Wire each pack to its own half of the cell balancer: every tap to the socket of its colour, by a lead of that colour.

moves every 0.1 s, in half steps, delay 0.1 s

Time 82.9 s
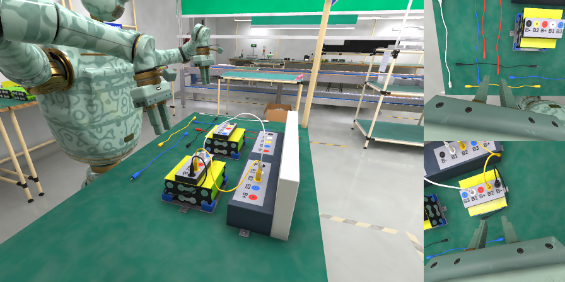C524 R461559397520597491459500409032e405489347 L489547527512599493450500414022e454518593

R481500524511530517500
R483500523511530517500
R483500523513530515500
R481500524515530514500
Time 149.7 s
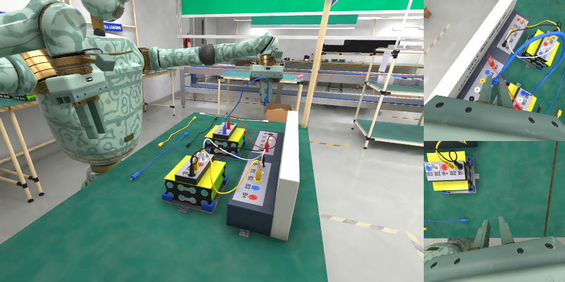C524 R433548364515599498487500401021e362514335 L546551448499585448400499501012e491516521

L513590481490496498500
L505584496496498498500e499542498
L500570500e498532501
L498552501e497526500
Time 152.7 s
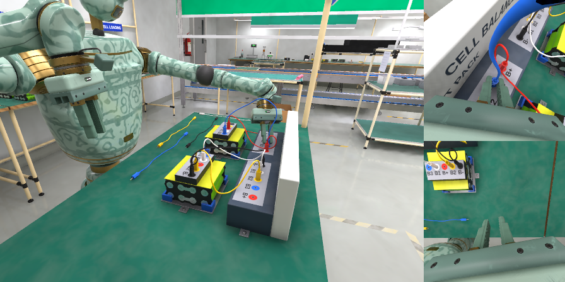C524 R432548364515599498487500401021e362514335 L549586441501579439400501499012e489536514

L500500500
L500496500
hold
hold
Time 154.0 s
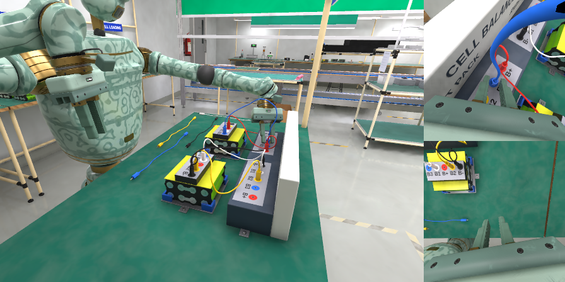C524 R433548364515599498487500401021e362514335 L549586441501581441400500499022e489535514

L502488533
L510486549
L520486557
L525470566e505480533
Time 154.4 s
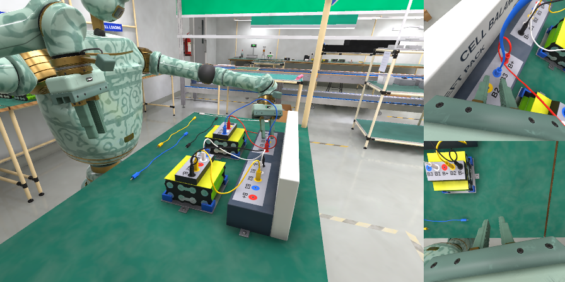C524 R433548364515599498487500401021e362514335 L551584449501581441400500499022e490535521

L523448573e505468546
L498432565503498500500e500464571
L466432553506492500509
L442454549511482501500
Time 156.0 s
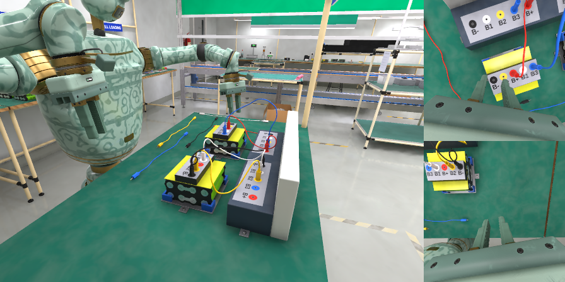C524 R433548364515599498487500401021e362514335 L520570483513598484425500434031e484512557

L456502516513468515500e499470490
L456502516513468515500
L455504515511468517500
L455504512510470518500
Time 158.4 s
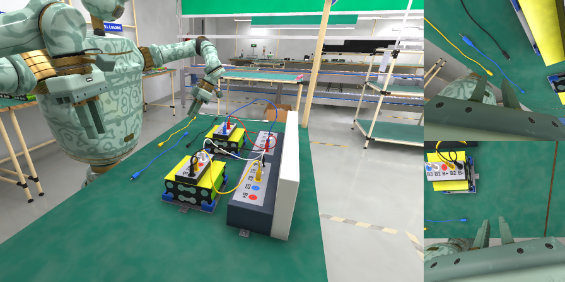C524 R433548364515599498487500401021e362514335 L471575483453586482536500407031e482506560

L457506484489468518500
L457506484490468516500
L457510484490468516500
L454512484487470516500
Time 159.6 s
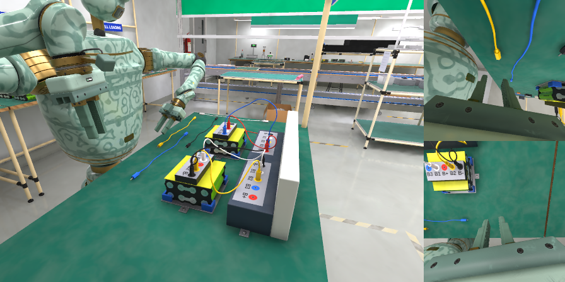C524 R433548364515599498487500401021e362514335 L439591473454563437581500441031e476525573

L494508502e495514504
Le497508503
hold
hold
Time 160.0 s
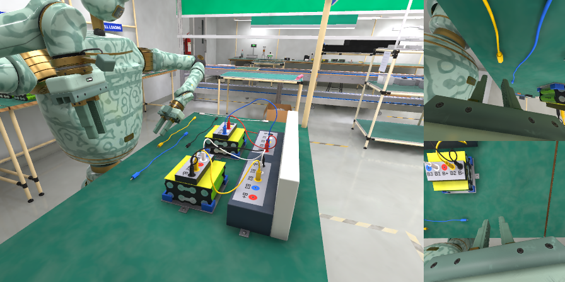C524 R433548364515599498487500401021e362514335 L438592474454563437581500441031e475528573

hold
L501524502500502500497
L503550503499506498500
L503554503499506498500
L500546503
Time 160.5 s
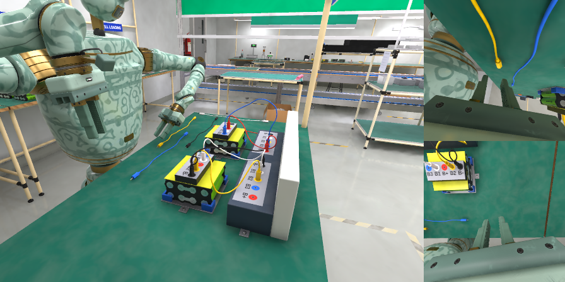C524 R433548364515599498487500401021e362514335 L438598474453563438580500440028e476531572

L500532503
L501520502
L500510500
L500504500
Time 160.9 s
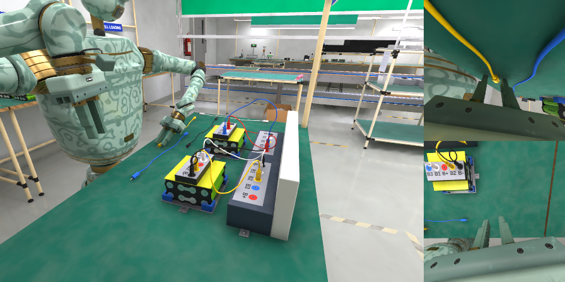C524 R433548364515599498487500401021e362514335 L438605474453563438579499439028e476536571

L500502500502500499472
hold
hold
hold
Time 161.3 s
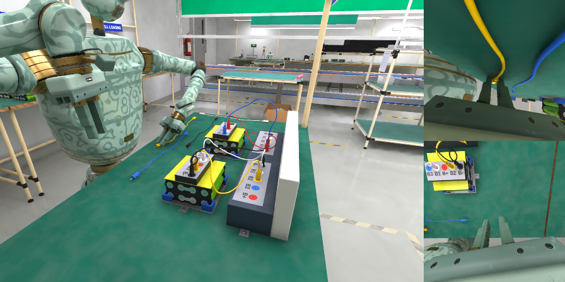C524 R433548364515599498487500401021e362514335 L438605474453563438579499439013e476536570

hold
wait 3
L500478500
L503450500502502499500
L508424501506506495500
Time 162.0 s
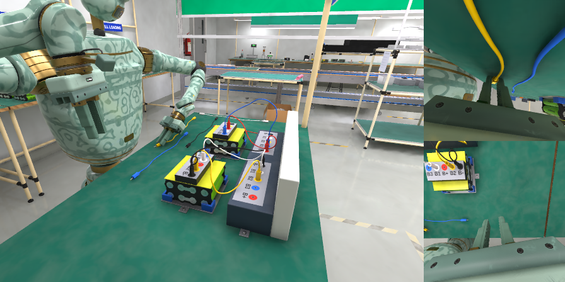C524 R433548364515599498487500401021e362514335 L439604474453563439579499439012e476535571

L514410501513512491500
L523418502520518483500
L525438502523520481500e526420462
L531448502522520479500
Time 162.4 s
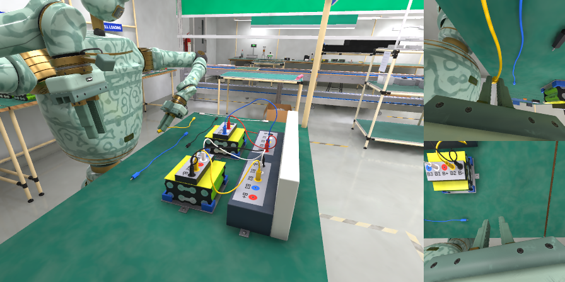C524 R433548364515599498487500401021e362514335 L442586475454572448574499433012e478521570

L532456504520522477500
L535460504522522476500
L538464502519520476500
L541468502519520476500
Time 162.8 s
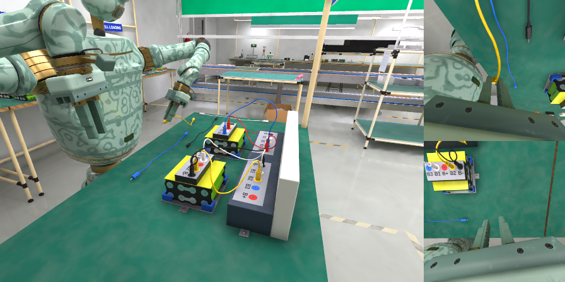C524 R433548364515599498487500401021e362514335 L449576475461586468562499422012e482506560

L544472505518520474500
L546474505516520473500
L548476504516522473500
L548480504513522473500
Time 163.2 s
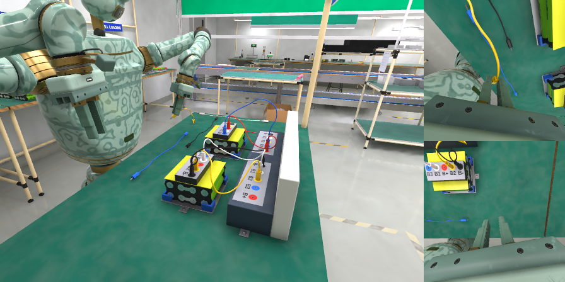C524 R433548364515599498487500401021e362514335 L459570476475596485550500413012e482494552

L548482504512520471500
L549484505512520471500
L551484507511520470500
L551486507509520471500
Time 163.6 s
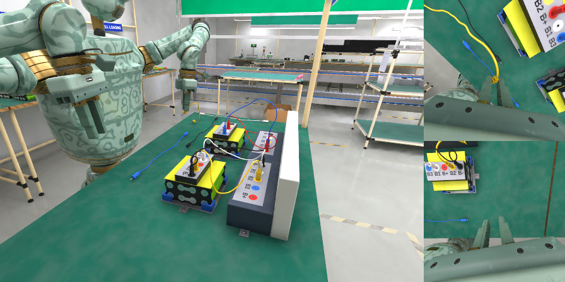C524 R433548364515599498487500401021e362514335 L470566477494600498535500406012e481487546

L551486504508520469500
L551488504508522469500
L552488506505522469500
L551490504504520471500
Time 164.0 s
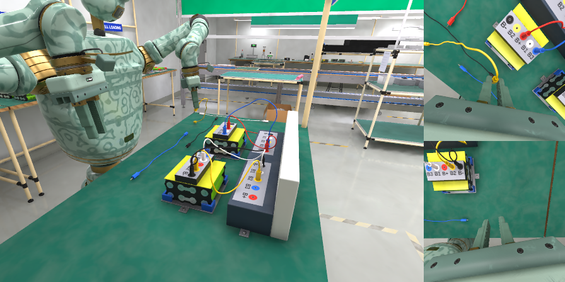C524 R433548364515599498487500401021e362514335 L481563478517598504519500402012e479483543

L551492504502520469500
L552494503501520467500
L552496503501520467500
L557502502500522469500
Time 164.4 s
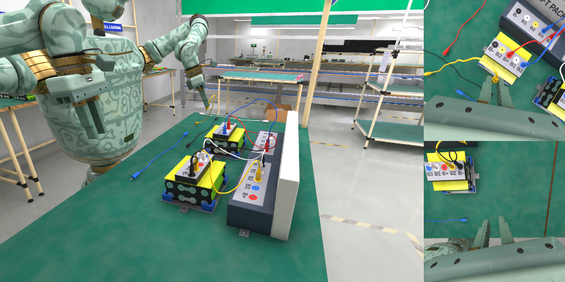C524 R433548364515599498487500401021e362514335 L493561479540592501504499400012e479483544

L561510501499522472500
L564520498499518474500
L563532496499514480500
L549536495498510488500
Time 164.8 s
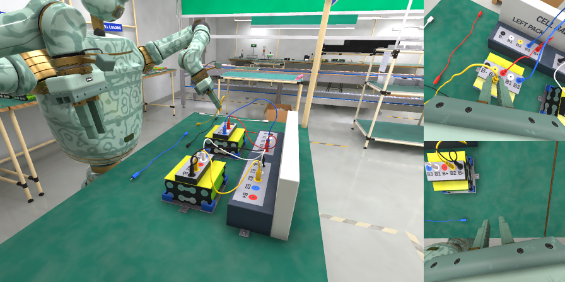C524 R433548364515599498487500401021e362514335 L506563479558581494489500401012e481490548

L532536494
L522528495499502498500
L512520495
L506512498
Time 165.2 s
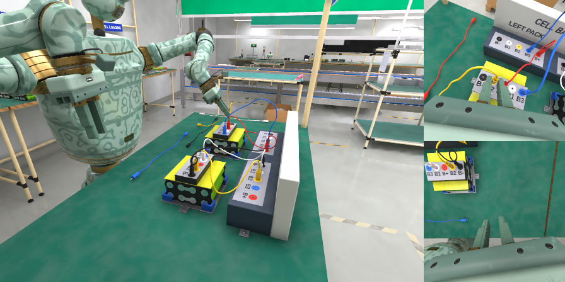C524 R433548364515599498487500401021e362514335 L515571477562578490484501401012e484497548

hold
hold
L498500501
hold
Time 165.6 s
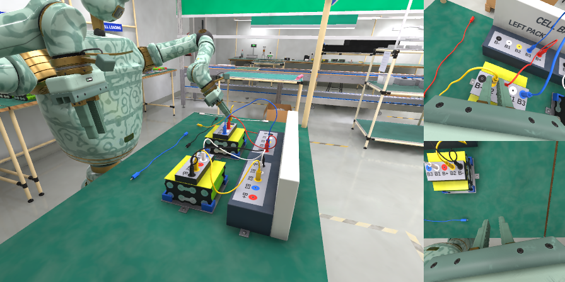C524 R433548364515599498487500401021e362514335 L516572477562578490484500401012e485499548

hold
hold
L500504500
L500512497
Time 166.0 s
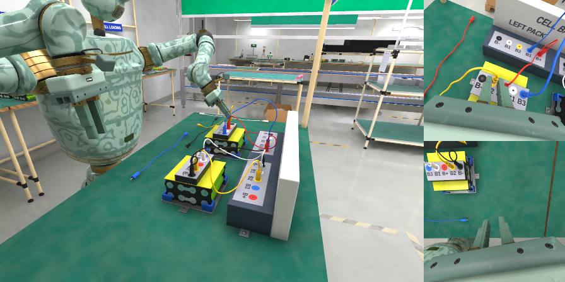C524 R433548364515599498487500401021e362514335 L516572477562578490484500401012e485499548

L500520497
L500524500
L498518501
hold
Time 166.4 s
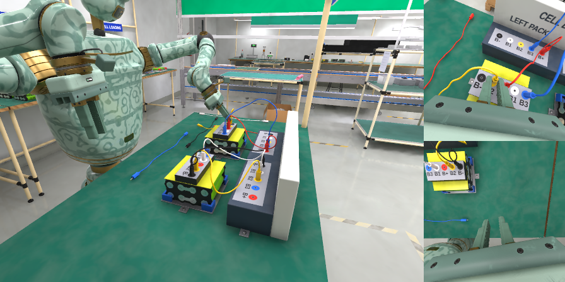C524 R433548364515599498487500401021e362514335 L516577477562578490484500401012e486501547

hold
hold
L498508501
L498516501
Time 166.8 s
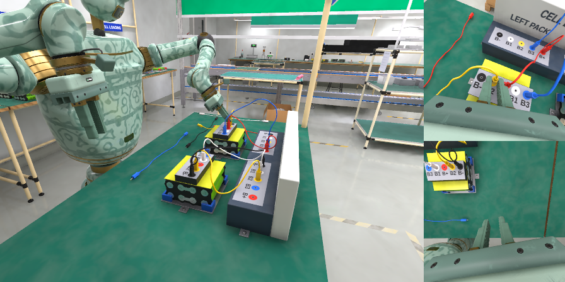C524 R433548364515599498487500401021e362514335 L516577477562578490484500401012e486502546

L500522500
L500524500
L498520501
L498522501
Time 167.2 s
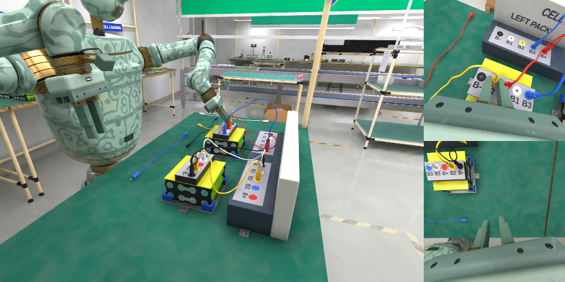C524 R433548364515599498487500401021e362514335 L516579477563577490484500401012e487504546

hold
hold
L500514500
L500504500
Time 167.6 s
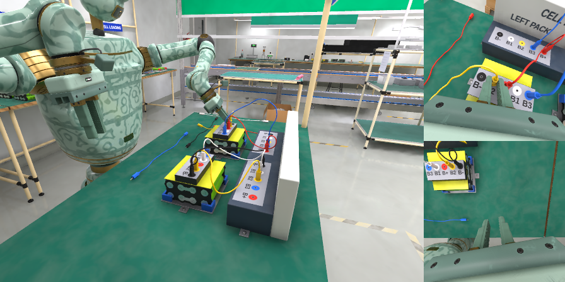C524 R433548364515599498487500401021e362514335 L516579477564576490484500401012e487504546

L500500500
L500496500
hold
hold
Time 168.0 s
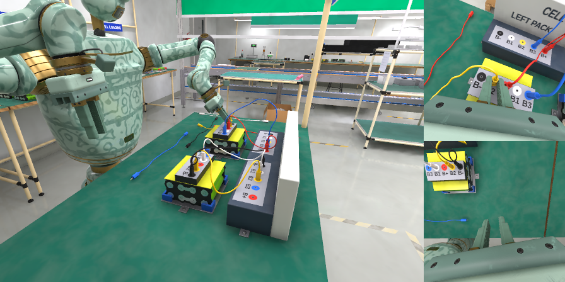C524 R433548364515599498487500401021e362514335 L516579477562578490484500401012e487503546

L499496498500500500510
L499496498500500500507
hold
hold
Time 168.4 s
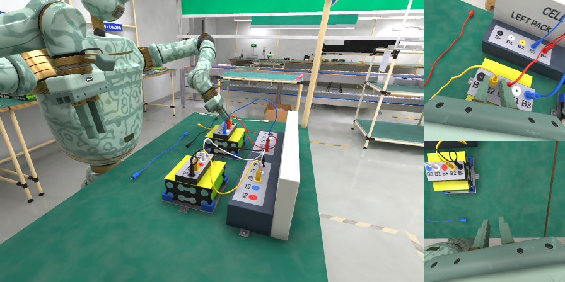C524 R433548364515599498487500401021e362514335 L516579477562578490484500401019e487503546

hold
hold
L490474503
L481448506
L473422505e478442514
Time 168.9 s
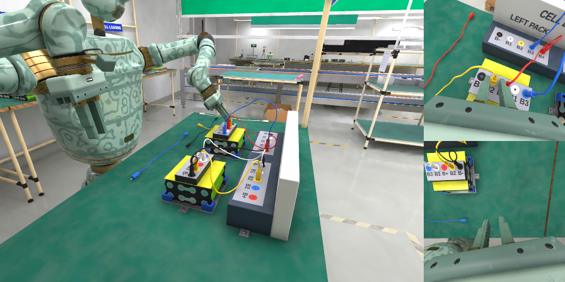C524 R433548364515599498487500401021e362514335 L515575477562578490484500401019e486502547

L464410507500500503500
L445426518503500513500
L428452530505502525500
L426476534506508532500
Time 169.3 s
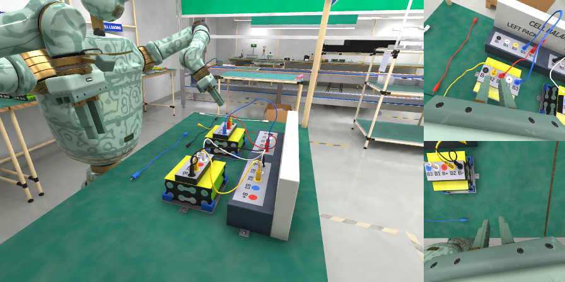C524 R433548364515599498487500401021e362514335 L504558480557582491483500401019e480489552

L434492533507512536512
L441500529510514536500
L442502528509516535500
L444502530510518533500
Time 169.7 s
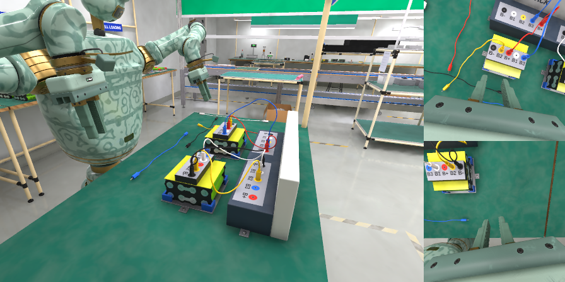C524 R433548364515599498487500401021e362514335 L490557487533594491474500403031e475487561

L448502534511518535500
L452506536513518534500
L456510540514518532500
L464514547514518532500
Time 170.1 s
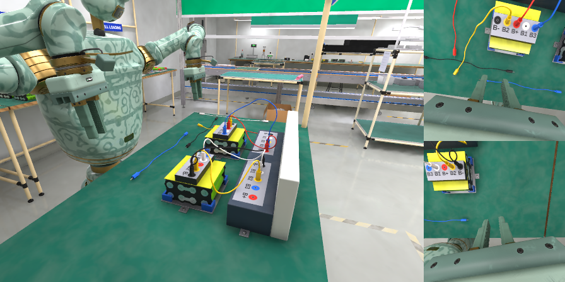C524 R433548364515599498487500401021e362514335 L480557494509600496461500408031e472489566

L472518553514518532500
L484522556516518531500
L497524555519518531500
L507524552519518528500
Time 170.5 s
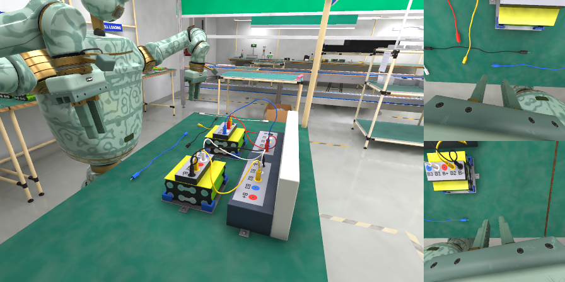C524 R433548364515599498487500401021e362514335 L475562505486599508448500414031e471493571

L513528552521518527500
L517530551522518526500
L520530548522518526500
L519534547522518526500
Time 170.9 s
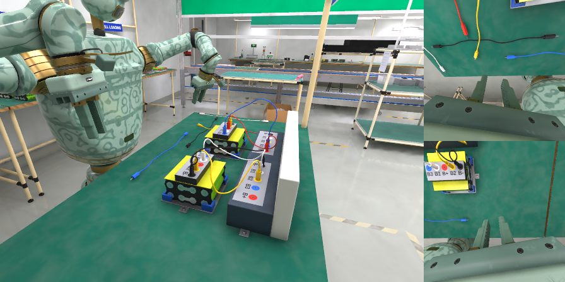C524 R433548364515599498487500401021e362514335 L478568517468591526437500422031e474497569

L516538544524518525500
L514546544524518522500
L511558546523518520500e526546475
L507564542517516514500e523560483
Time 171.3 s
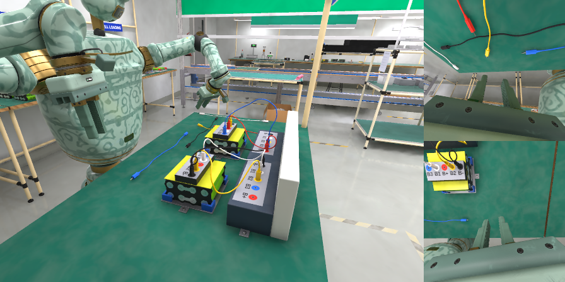C524 R433548364515599498487500401021e362514335 L482578527457577546427500431031e480501561

L501566536511510509500
L498552523505504503500
L498534513
L498518507
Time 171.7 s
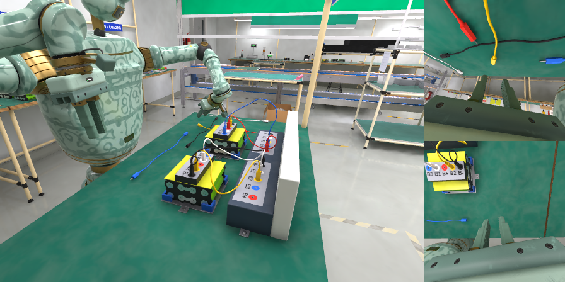C524 R433548364515599498487500401021e362514335 L482590533455570555423500436031e483512559

hold
hold
L499500498
hold
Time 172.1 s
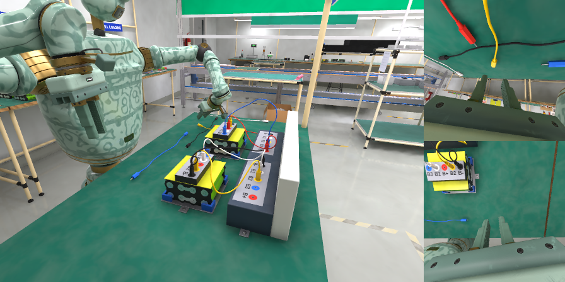C524 R433548364515599498487500401021e362514335 L482592534455571554423500436031e483513560

hold
hold
L495512512500498500494e493520516
L490526525500494500500e488534529
L489538528500492500500e488536526
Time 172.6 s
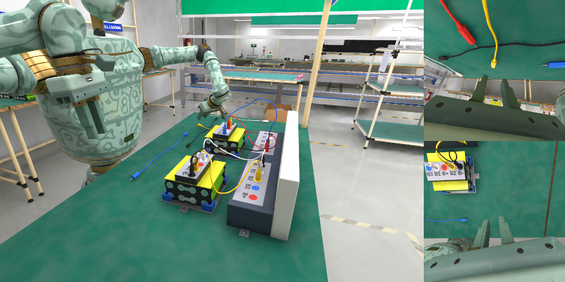C524 R433548364515599498487500401021e362514335 L482593534455571554423500436025e483515561

L491544521500494500500
L495542510500496500500
L498534504
L500524500
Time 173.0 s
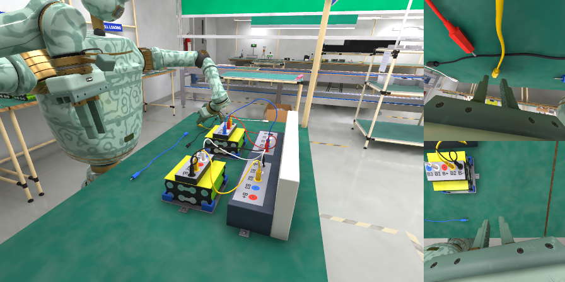C524 R433548364515599498487500401021e362514335 L480602539452571552427500432025e481522564

L499516498
hold
L498504501500500500474
hold
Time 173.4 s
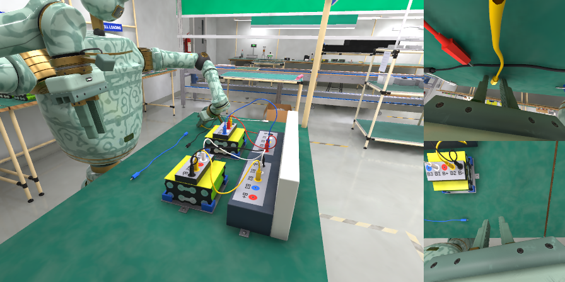C524 R433548364515599498487500401021e362514335 L480605539452571552427500432025e482524563

hold
hold
hold
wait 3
L500480500
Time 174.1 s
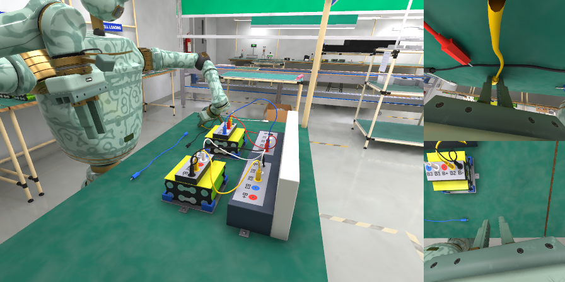C524 R433548364515599498487500401021e362514335 L480605539452570552427500432012e482525563

L503450497497500500500
L508420488495502497500
L516406479495504494500
L530404464488508489500
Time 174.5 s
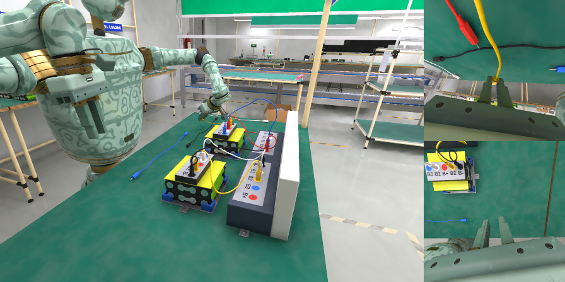C524 R433548364515599498487500401021e362514335 L482593537454573551426500433012e481518565

L541414452483512486500
L544430447477514483500
L547440444473516481500
L548450443472518479500
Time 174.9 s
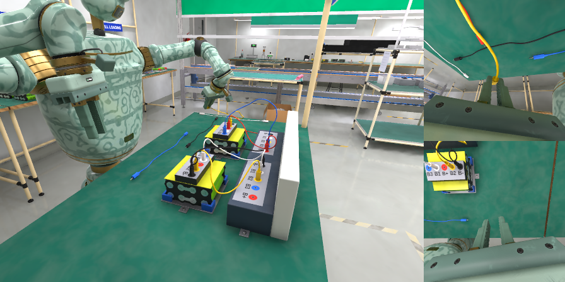C524 R433548364515599498487500401021e362514335 L490576526468585542420500440012e479507565

L549458440472516479500
L552462437472516482500
L553466436470516483500
L552470437467516483500
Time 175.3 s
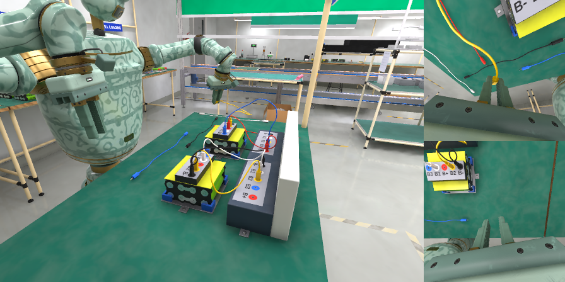C524 R433548364515599498487500401021e362514335 L502566513485595526413500451012e479504564

L552472437467516483500
L555472435469516485500
L555474435469516485500
L555474435467516486500
